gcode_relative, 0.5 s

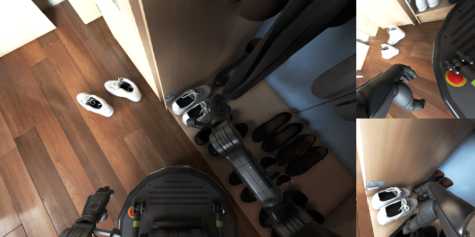R 486 -123 261, 13 13 -98, 95 -29 9, 95, tips 15 -8 124, 21 102 125, 4 102 125, -12 103 122, -28 101 104. L 113 287 170, -33 12 -94, -94 1 33, 63, tips 15 -8 124, 21 -86 125, 4 -86 125, -13 -86 122, -27 -88 110. Base. Head 0 46. Camera 312 0 869, 23 0 -97, 0 -100 0

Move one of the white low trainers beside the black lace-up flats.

T1 G91 G1 X2.8 Y-1.2 Z-34.2 A-1.1 B6.5 C8.2 S95.3
T2 G91 G1 X0.0 Y0.0 Z0.0 A0.0 B0.0 C0.0 S63.4
